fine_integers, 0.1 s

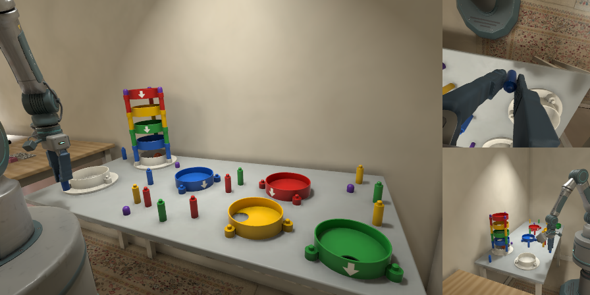R 345 297 109, 0 0 -100, 12 99 0, 20. Base. Camera -95 -518 397, 86 43 -28, 43 -90 -6
34483,29730,10905,1856,31338,8,2016,0,0,0

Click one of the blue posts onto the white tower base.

34414,29652,10968,1852,31335,-1,0,170,364,0
